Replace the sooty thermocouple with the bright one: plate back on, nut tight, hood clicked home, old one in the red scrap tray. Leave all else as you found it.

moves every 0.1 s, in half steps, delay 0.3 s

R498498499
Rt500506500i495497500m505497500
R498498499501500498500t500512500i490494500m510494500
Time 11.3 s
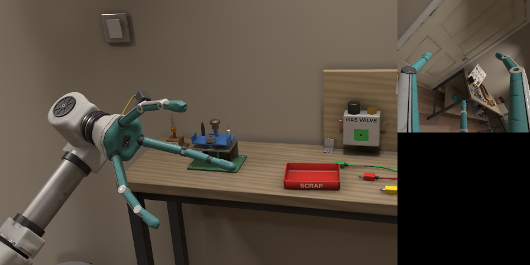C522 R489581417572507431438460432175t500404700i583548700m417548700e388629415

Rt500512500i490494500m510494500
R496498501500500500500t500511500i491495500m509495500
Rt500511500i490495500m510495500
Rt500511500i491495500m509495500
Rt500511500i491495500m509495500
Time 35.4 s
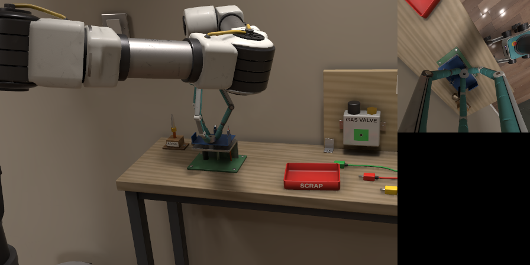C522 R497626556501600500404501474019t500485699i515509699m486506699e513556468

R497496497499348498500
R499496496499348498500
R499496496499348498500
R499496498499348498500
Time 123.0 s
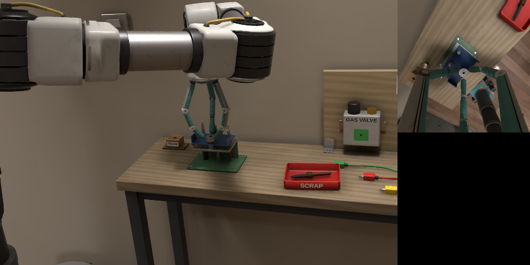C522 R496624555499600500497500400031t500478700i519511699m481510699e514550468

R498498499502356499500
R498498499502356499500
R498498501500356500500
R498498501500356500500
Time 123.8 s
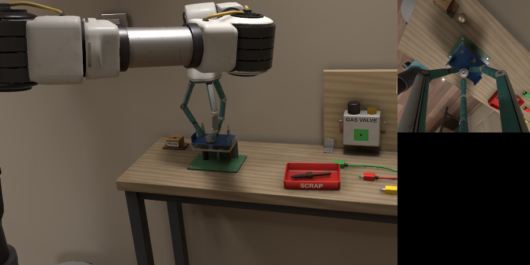C522 R496624555500600500600500495031t500478700i519511699m481510699e514548468

R498496499502356499500
R498498499500360500500
R498504499500384500500
R498512501500414500500
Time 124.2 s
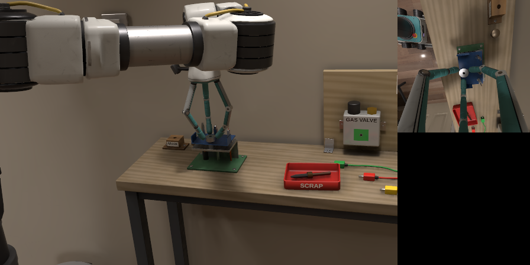C522 R496624555500600500574500568031t500478700i519511699m481510699e514547468

R496512499500448500500
hold
hold
hold
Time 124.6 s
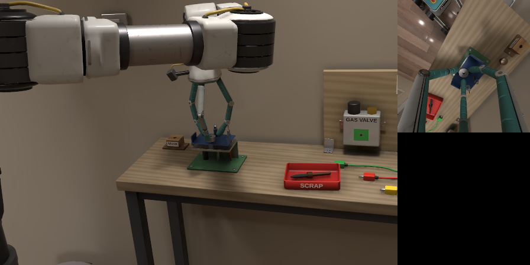C522 R496625555499600500521500598031t500478700i519511699m481510699e514547468

hold
hold
R498496501500502500500t500505500i496498500m504498500
R500494500
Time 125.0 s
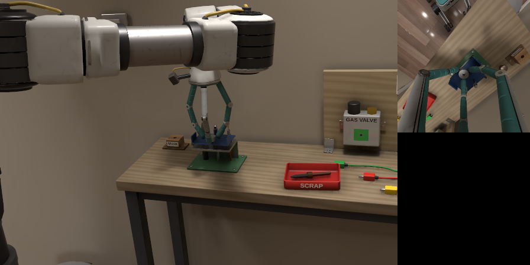C522 R496626555499600500514500599031t500478700i519511699m481510699e514547468

Rt500505500i496498500m504498500
R498496501500508500500t500501500i496498500m505498500
R498496501499544498500i499500500m501500500e500498500
R498498501499590498500t500507498i493496498m507496498
R498498499499626498500t500512496i487493495m513493495
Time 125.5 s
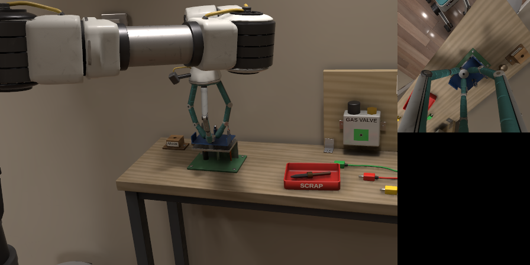C522 R496626555499600500515500599023t500482700i515509700m484509700e514547468

R496498499500644500500t500514495i484492494m513492494
R496496501500650500500m512492495
R498496501500652500500i484492494m512492495
R498496501500652500500i484491494m513492495
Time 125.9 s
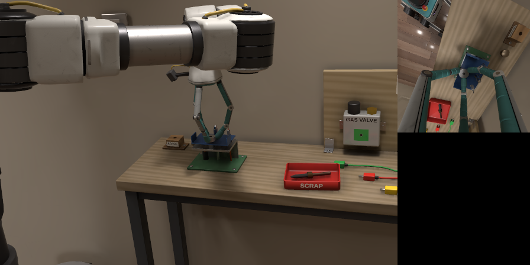C522 R497626555500600500565500576020t500484699i515508699m486508699e514548468

R498496501500652500500i484490493m514492494e501502498
R498496501500652500500t500514495i483490493m515492494
R498496501500654500500
R498496501500654500500
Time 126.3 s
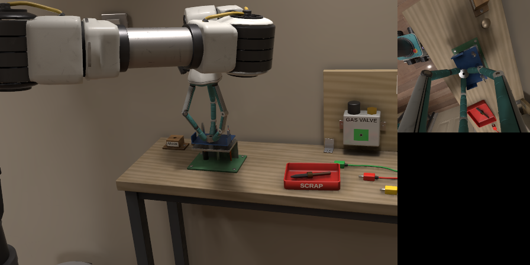C522 R496626555500600500600500504019t500484699i514508699m486507699e514549468

R498496501500654500500
R498496501500652500500
R498496501498652501500
R498496499498652501500
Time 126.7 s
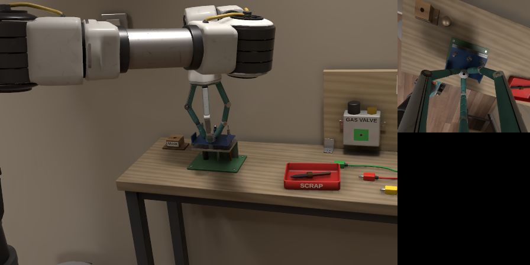C522 R496626555499600500571501429019t500484699i514508699m486507699e514550468

R499496498498652501500t500513496i484489493m516491494
R498496499499652498500
R498496499499652498500
R498496499499654498500
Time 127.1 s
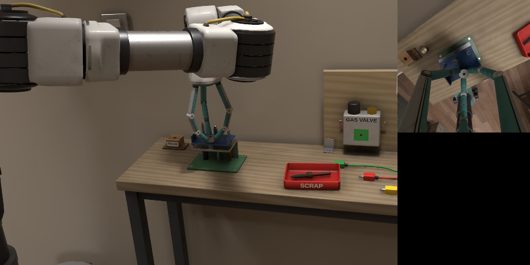C522 R496626555499600500496500400019t500484699i514508699m486508699e514551468

R498496499500654500500
R498496499500654500500
R498496499500652500500e499506498
R498496499498652501500
